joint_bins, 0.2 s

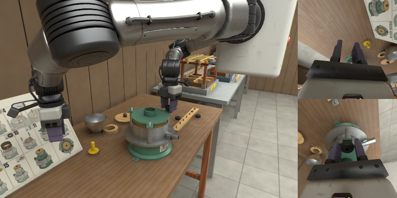R joints 70 7 -104 117 64 -85 38, 290 56 180, 1 0 -100, -97 26 -1, 39. L joints 83 71 -109 95 86 -65 71, 465 484 189, 0 0 -100, 73 -69 0, 30. Torso joints 434. Base. Camera -71 789 505, 50 -79 -34, -84 -54 1

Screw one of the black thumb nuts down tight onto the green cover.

139 124 118 127 135 139 47 105 128 128 128 128 128 128 128 80 128 128 128 128
